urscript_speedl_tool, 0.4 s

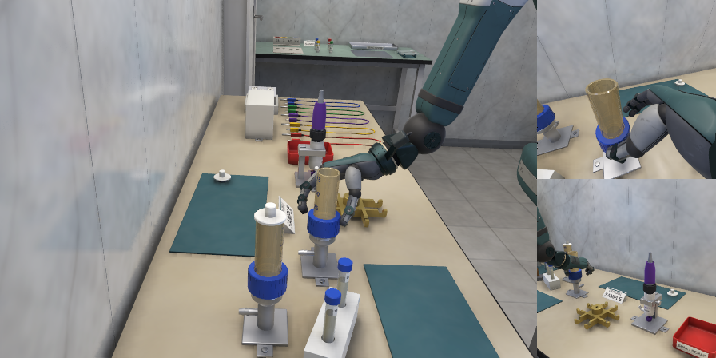R 114 405 759, -41 71 -58, -81 0 58, 69, tips 13 2 124, 21 85 125, 4 86 125. Base. Camera 514, 2 41 91, 100 -4 0

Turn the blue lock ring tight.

speedl(in_tool([0.041, -0.019, 0.042, 0.07, -0.01, -0.06]), a=5)
rq_move(97)
set_thumb([0.002, 0.010, -0.001])
set_index([0.000, 0.000, 0.000])
set_middle([0.000, 0.000, 0.000])
set_base([0.000, 0.000, 0.000])
